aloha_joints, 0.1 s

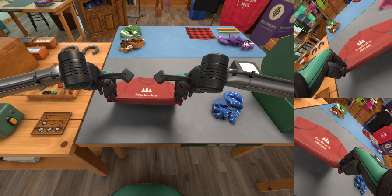R joints 80 55 -79 133 45 -86 78, 436 -118 142, 0 0 -100, 100 -2 0, 0, tips 15 40 125, 22 52 126, 4 50 126, -12 47 122, -27 49 109. L joints 79 58 -77 133 46 -83 73, 444 129 145, 0 0 -100, -100 2 0, 0, tips 15 -37 125, 21 -50 126, 4 -48 126, -12 -47 122, -27 -49 109. Torso joints 248. Base. Head 0 43. Camera 134 0 497, 65 0 -76, 0 -100 0
[1.381, 1.005, -1.349, 2.317, 0.801, -1.454, 1.277, 0.00, 0.015, -0.037, 0.125, 0.021, -0.050, 0.126, 0.004, -0.048, 0.126, -0.012, -0.047, 0.122, -0.027, -0.049, 0.109, 1.388, 0.961, -1.371, 2.327, 0.781, -1.509, 1.358, 0.00, 0.015, 0.040, 0.125, 0.022, 0.052, 0.126, 0.004, 0.050, 0.126, -0.012, 0.047, 0.122, -0.027, 0.049, 0.109, 0.248, 0.000, 0.000, 0.000, -0.001, 0.749]

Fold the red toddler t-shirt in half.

[1.425, 0.999, -1.343, 2.304, 0.849, -1.466, 1.264, 0.00, 0.021, -0.081, 0.099, 0.018, -0.025, 0.112, 0.005, -0.037, 0.119, -0.012, -0.048, 0.122, -0.027, -0.049, 0.109, 1.412, 0.952, -1.344, 2.311, 0.825, -1.525, 1.336, 0.00, 0.021, 0.083, 0.099, 0.018, 0.024, 0.112, 0.005, 0.038, 0.119, -0.012, 0.048, 0.122, -0.027, 0.049, 0.109, 0.250, 0.000, 0.000, 0.000, -0.002, 0.749]
